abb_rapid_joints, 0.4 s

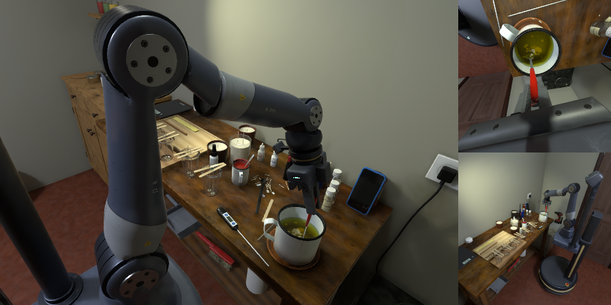R joints 14 15 95 -20 64 -103, 431 -166 192, 4 -34 -94, 99 13 0, 15. Torso joints 532. Base. Camera -37 -328 618, 61 58 -54, 71 -71 4
MoveAbsJ [14.2,15.3,94.8,-20.5,63.9,-103.4], vmax, fine, tool0;
g_MoveTo 15.4;
Set_torso [531.7];
Set_base [0.0,0.0,0.0];

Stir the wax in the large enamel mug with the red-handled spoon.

MoveAbsJ [7.1,19.6,89.3,-21.1,67.3,-96.9], vmax, fine, tool0;
g_MoveTo 8.2;
Set_base [0.0,0.2,0.0];
